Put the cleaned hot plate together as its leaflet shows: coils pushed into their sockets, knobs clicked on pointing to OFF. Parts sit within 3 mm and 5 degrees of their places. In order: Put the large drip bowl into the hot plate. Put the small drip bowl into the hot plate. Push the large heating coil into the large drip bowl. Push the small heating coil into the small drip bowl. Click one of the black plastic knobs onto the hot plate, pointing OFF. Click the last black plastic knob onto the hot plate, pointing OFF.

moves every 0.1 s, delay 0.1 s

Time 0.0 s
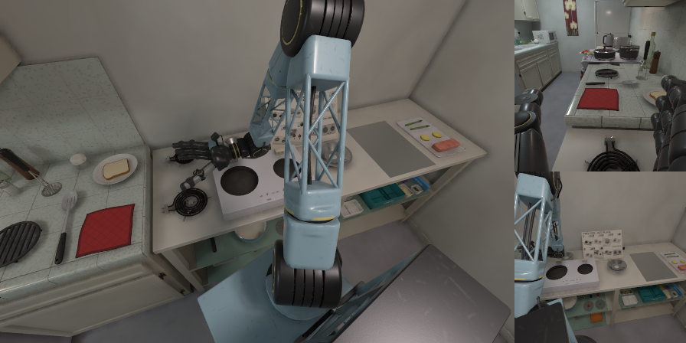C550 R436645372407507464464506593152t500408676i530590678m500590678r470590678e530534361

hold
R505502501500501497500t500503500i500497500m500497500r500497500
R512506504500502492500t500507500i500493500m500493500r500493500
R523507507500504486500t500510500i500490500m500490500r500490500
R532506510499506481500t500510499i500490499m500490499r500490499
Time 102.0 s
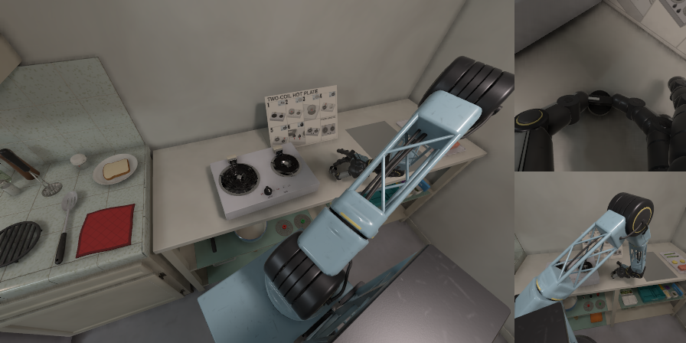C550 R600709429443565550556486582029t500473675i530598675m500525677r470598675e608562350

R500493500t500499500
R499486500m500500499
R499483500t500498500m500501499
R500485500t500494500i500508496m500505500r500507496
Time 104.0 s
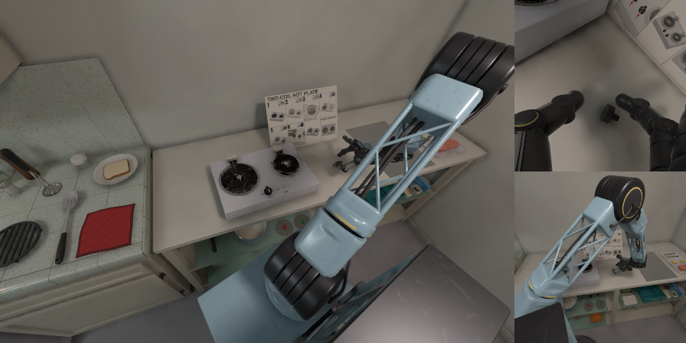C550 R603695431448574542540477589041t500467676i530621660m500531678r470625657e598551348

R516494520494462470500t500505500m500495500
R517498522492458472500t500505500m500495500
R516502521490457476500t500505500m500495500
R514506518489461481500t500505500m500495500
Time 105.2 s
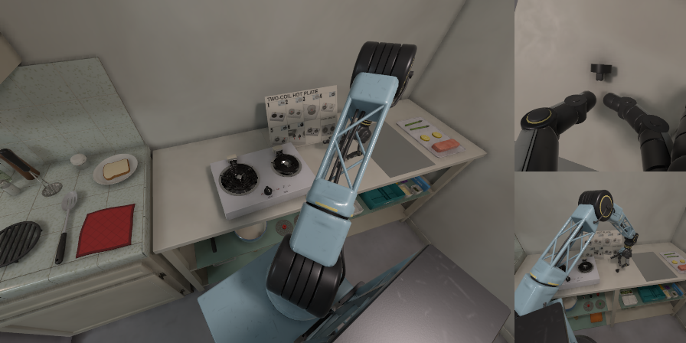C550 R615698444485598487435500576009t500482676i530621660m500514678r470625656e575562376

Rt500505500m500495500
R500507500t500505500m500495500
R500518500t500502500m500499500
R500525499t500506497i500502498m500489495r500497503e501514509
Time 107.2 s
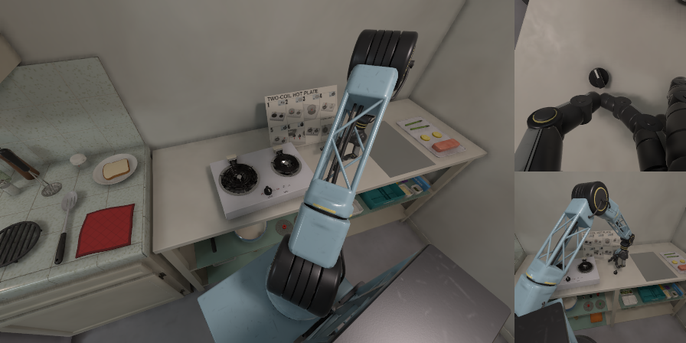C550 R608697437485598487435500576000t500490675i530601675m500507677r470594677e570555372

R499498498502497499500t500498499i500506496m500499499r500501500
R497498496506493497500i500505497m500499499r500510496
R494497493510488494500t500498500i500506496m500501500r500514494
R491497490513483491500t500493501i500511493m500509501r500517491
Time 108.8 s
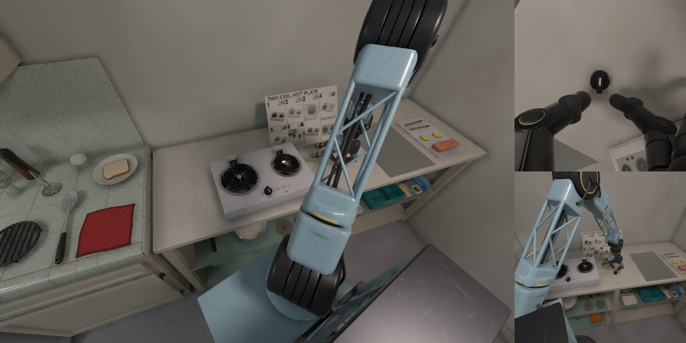C550 R603698431507598516409500542024t500475676i530623659m500523678r470625657e564538358

R501520501
R500516500
R500515500
R500510500
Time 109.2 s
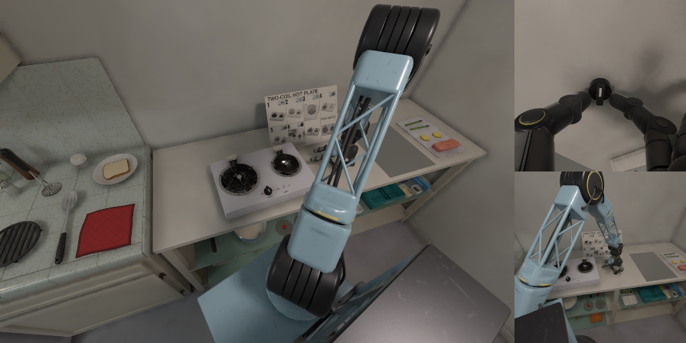C550 R603706432507598516409500542024t500476676i530623659m500522678r470625657e566543362

hold
hold
R500501500
hold
hold
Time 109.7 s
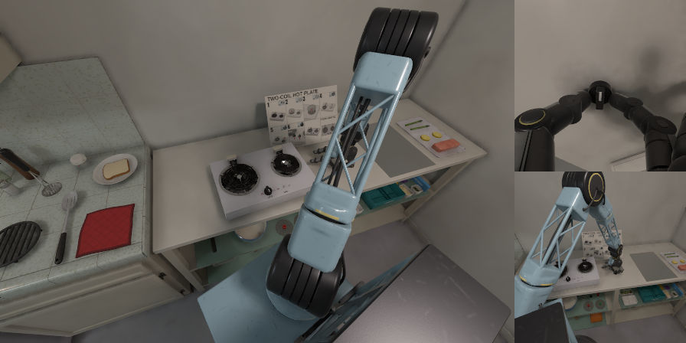C550 R603708432507598516409500542024t500476676i530623659m500522678r470625657e567544363

Rt500499500i500502498m500499500
Rm500496500
Rm500495500
hold
Rm500495500
Rm500495500
Rm500494500
Rm500494499
Rm500493499
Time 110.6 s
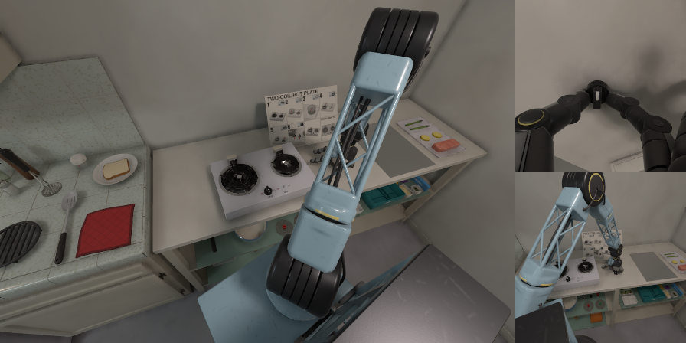C550 R603708432507598516409500542021t500474676i530622660m500518679r470625657e567544363

Rm500493499
Rt500500501
Rm500493499
Rm500494499
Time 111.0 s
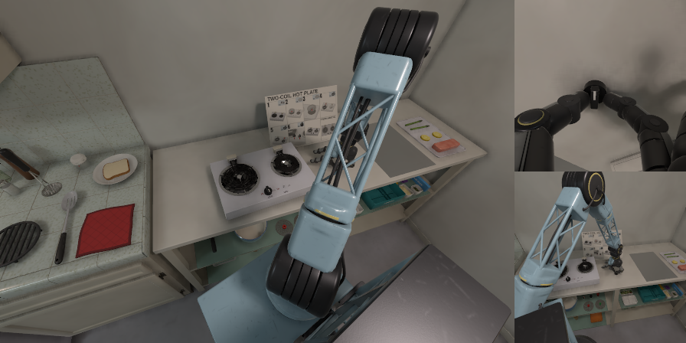C550 R603707432507598516409500542016t500474676i530622660m500513679r470625657e567544363

Rt500503499m500497498
Rt500512496i500500499m500484493r500497502
Rt500521492i500496503m500473485r500493506
Rt500524490i500493505m500466480r500490508
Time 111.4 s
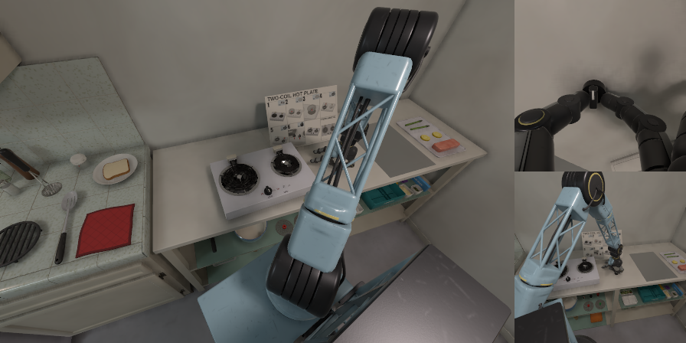C550 R603707432508598516409500542014t500473676i530622660m500511678r470625657e567544363

R500494499i500494505r500492506
R499483498i500496503r500494504
R499475498t500519492i500498501m500470483r500497502
R499475498t500514495i500497502m500478489r500499501
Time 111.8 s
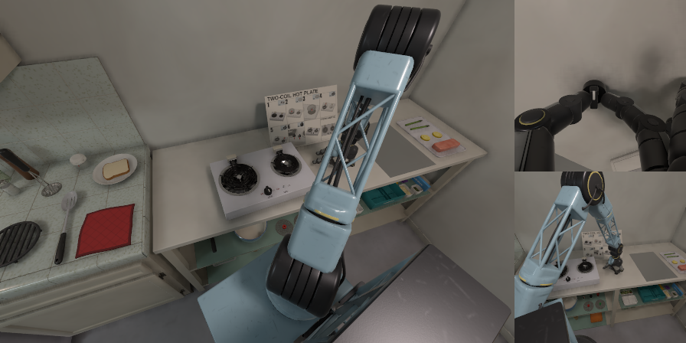C550 R603705431507598516409500542012t500476675i530610669m500511678r470608670e566542361

R500484500t500510497m500484492
R500493500
hold
Rr500501499
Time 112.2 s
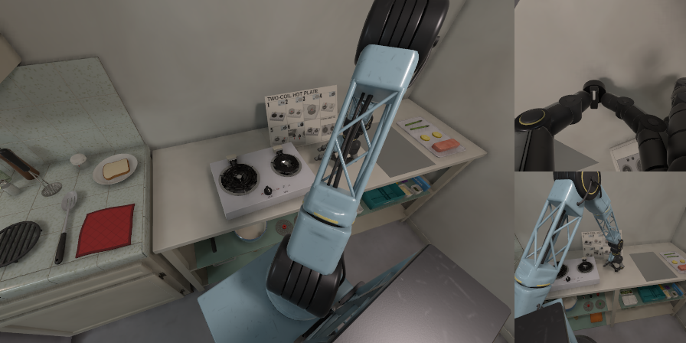C550 R603697431507598516409500542012t500476675i530605672m500511678r470606671e564538357

hold
R496491498501499499500
R491478496502497499500i500503498r500497501
R478468489504494497500
R465467480506490495500r500495503
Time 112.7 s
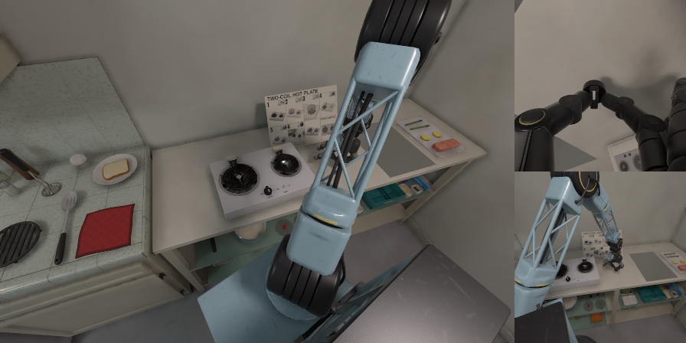C550 R601693430508598517408500540012t500476675i530605672m500511678r470606671e562535354

R451471474507486494500r500494503
R445477470506484494500m500483492r500494503
R443484469503484496500r500496502
R441488470500483497500t500513496m500479490r500497501
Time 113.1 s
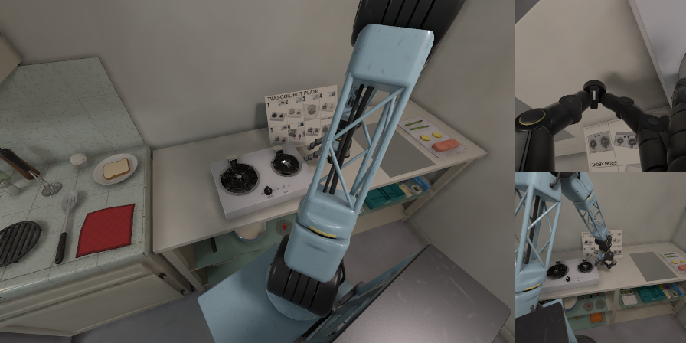C550 R583681421511595528403505523012t500476675i530606672m500511678r470599674e551521338

R441492470498483498500t500515495m500476488r500497501
R440495470497483499500t500517493m500473485
R441498470496483500500t500520492m500469482r500498501
R441499470494482502500t500522491m500466480e487492480
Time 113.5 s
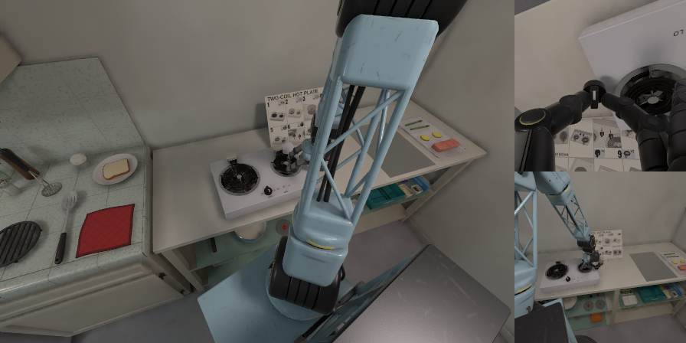C550 R559677407508595530400509499012t500476675i530606672m500511678r470596676e540514325

R444502473492482504500
R449506477491484505500m500465479
R461510482492488505500
R473511487494491504500
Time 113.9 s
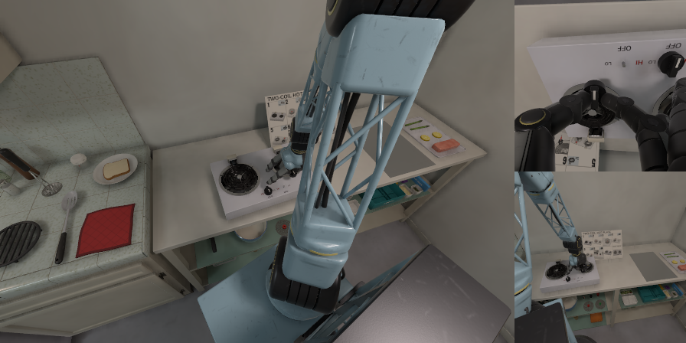C550 R536678395498598522404504473012t500476675i530606672m500511678r470595676e536512319

R485508492496495503500
R495504497m500466480
Rt500519492i500502499m500469482r500499500
Rt500514495i500501499m500477488r500498501
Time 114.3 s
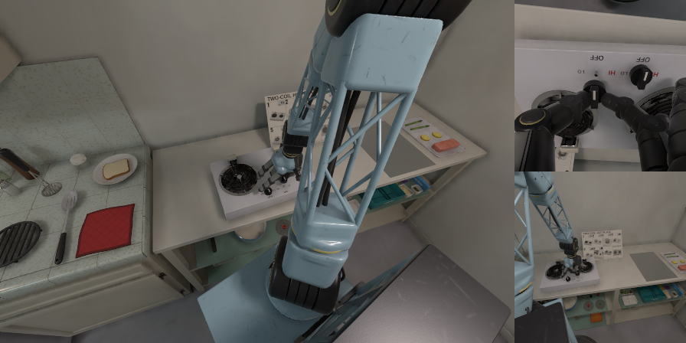C550 R528681391494598516406500465012t500476675i530606672m500511678r470595677e537513321

R500500501t500509497m500483492r500498501
Rr500499500
Ri500497501r500500499
R500500501i500496502r500501499
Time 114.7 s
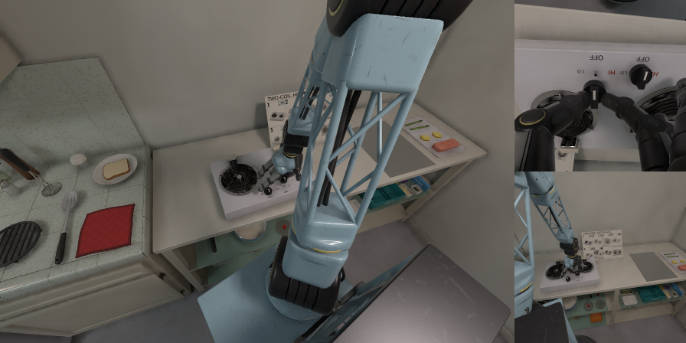C550 R528681391493598516406499465012t500476675i530606671m500511678r470593677e537513322

Ri500495502r500502499
Ri500495503
hold
Ri500495502
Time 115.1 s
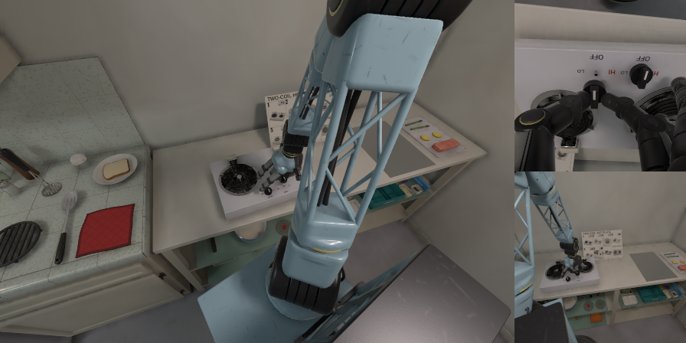C550 R528681391493598516406499465012t500476675i530600674m500511678r470594676e537513322

R501502499i500498501
R503509493
R504515490i500498501
R503515492500499501500i500498500
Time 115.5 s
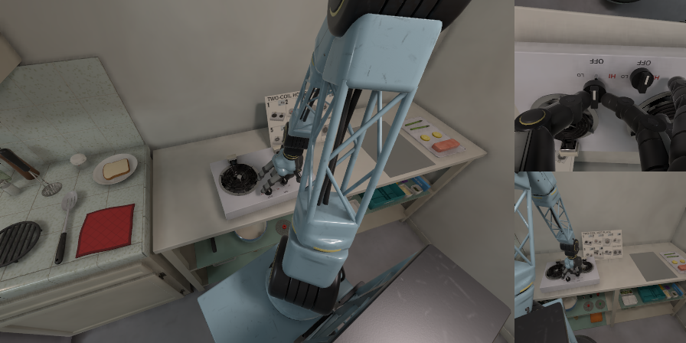C550 R528683390493598516406499465012t500476675i530598675m500511678r470594676e538514323

R501512496
R500511499500500500500i500499500
R500510500t500509497
Rt500511496m500481490
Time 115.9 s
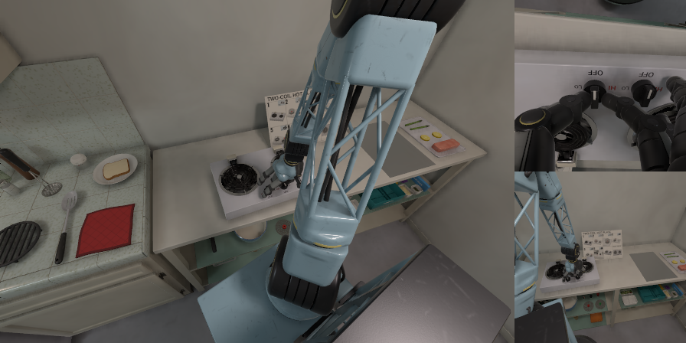C550 R529688388492598516406498465012t500476675i530595676m500511678r470594676e540516328

Rm500481491
Rt500513495m500477488
Rt500516494m500474486r500501500
R500502501t500519492m500469482
R500505501t500522491m500466480
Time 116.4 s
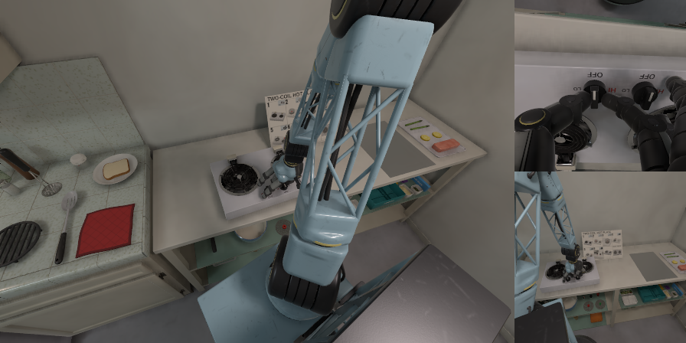C550 R529690388492598516406498465012t500476675i530595676m500512678r470594676e541516329

R500508501m500465480
R501511501
R501513501
hold
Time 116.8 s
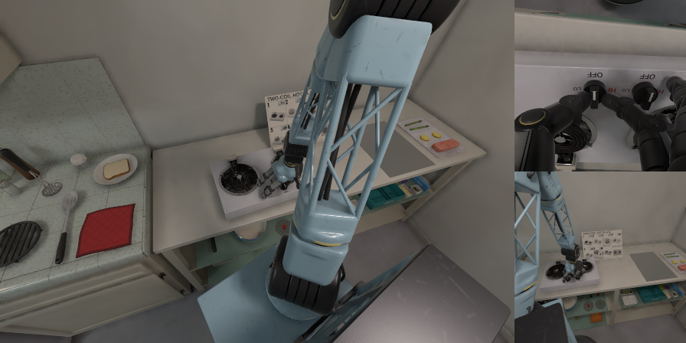C549 R529690388492598516406499465012t500476675i530595676m500512678r470595676e541516330

R500511501
R500508501
R501504501
R501501501
R500498500
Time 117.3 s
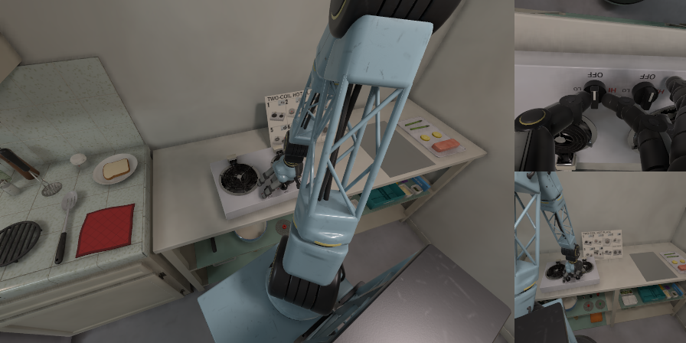C550 R529690388492598516406498465012t500476675i530595676m500512678r470595676e541516329

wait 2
R501499501
R501501501t500519493i500504498m500471484r500504498
Rt500510497i500515492m500489493r500516491
R501499501t500501500i500522487m500507499r500524486
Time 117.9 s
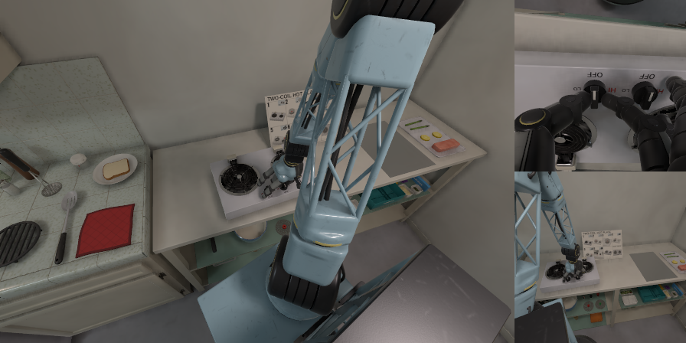C550 R529690388492598515406498465012t500476675i530595676m500511678r470595676e541516329

R500489500t500498501i500521487m500512500r500520487
R500477499501500499500t500502501i500515489m500508501r500515488
R501465494502500499500t500499501i500510492m500508501r500506494
R502459492503500498500t500495500m500507500r500509492
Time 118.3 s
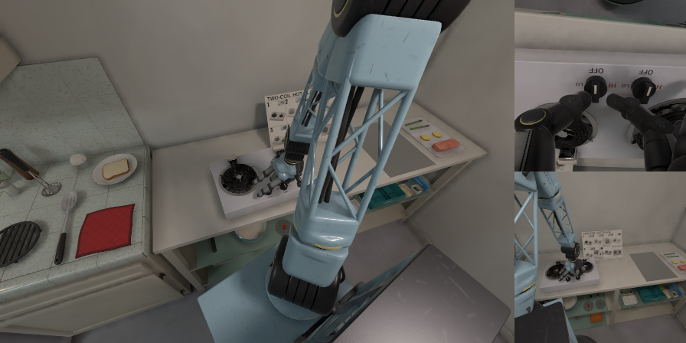C550 R529685388493598516406499465021t500476676i530619662m500520678r470617663e540514324

R504457489503500497500t500491500m500509500r500509492
R503458487504501497500t500489500m500510500
R504459487504501496500t500488500m500511500r500504496
R505459487504500496500t500488500m500511500r500502498
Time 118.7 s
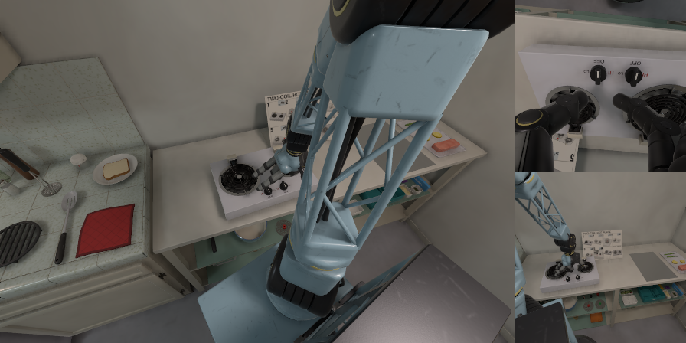C550 R531668384496598522406504465036t500470676i530625657m500529678r470623658e531508299

R504463488504500497500t500488500m500512500
R503471490503500498500t500488500m500512500r500503497
R503481494502500498500t500487500m500512500
R502491498t500487500m500512500
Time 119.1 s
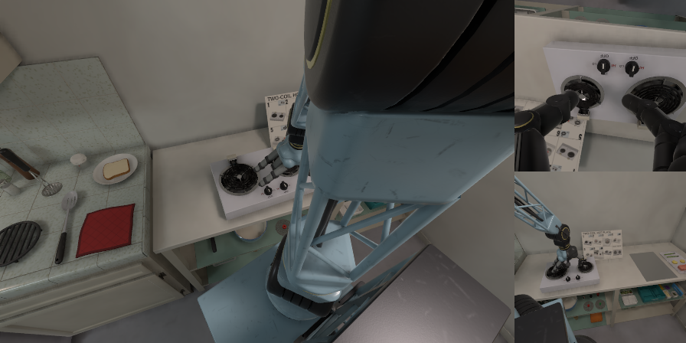C550 R532652379500596528406510466063t500456676i530625657m500543678r470623659e522507276

Rt500487500m500512500
Rt500487500m500512500
Rt500487500m500512500
Rt500487499m500511499
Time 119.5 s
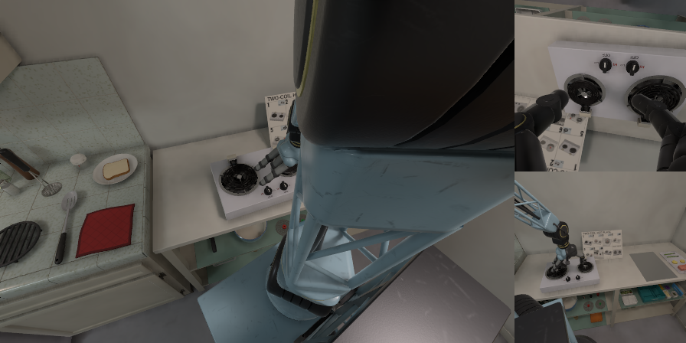C550 R533650378501596528407511466092t500442677i530625657m500557678r470623659e520507272

Rt500487499m500511499
Rt500486500m500512500
Rt500488500m500512500
Rm500512500
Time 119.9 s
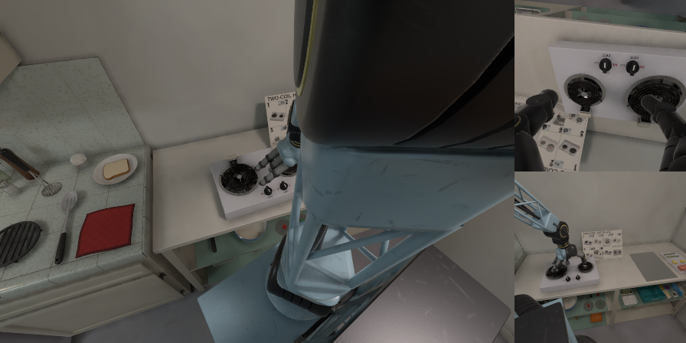C550 R533650378501596528407511466116t500429676i530625657m500569678r470623659e520507272

Rt500491500m500511500
Rt500490501m500511500
Rt500490500m500508500
hold
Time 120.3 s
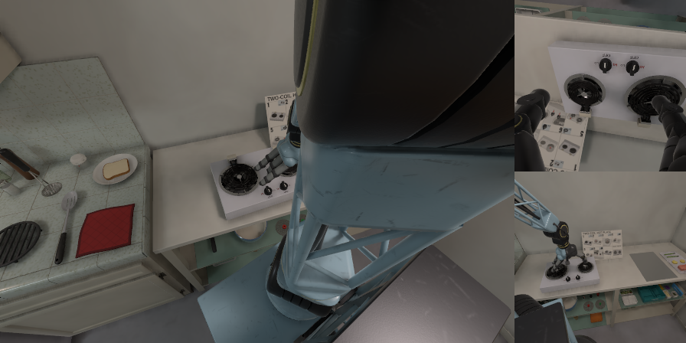C550 R533650378501596528407511466144t500417676i530625657m500584678r470623659e520507272

Rt500496499
hold
hold
Rt500499500
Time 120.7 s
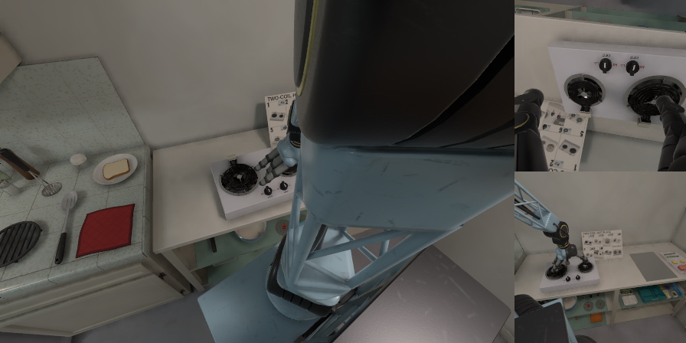C550 R533650378501596528407511466152t500409676i530625657m500591678r470623659e521507272

hold
hold
hold
hold
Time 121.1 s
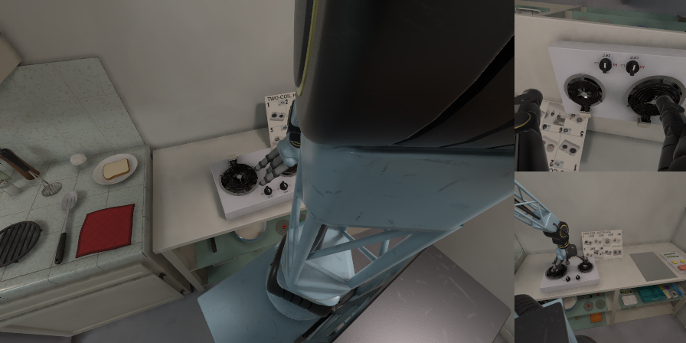C550 R533650378501596528407511466152t500407676i530625657m500591678r470623659e521507272

hold
hold
hold
hold
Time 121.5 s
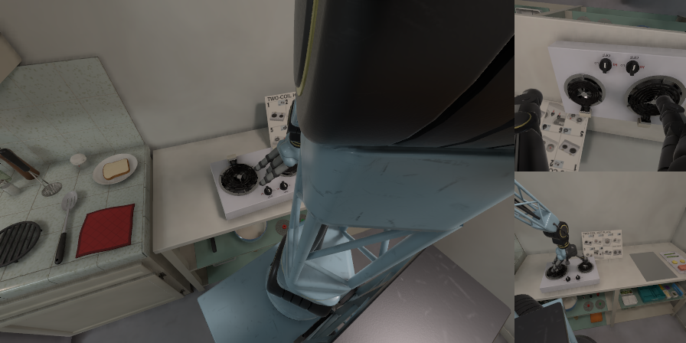C550 R533650378501596528407511466152t500407676i530625657m500591678r470623659e521507272

done
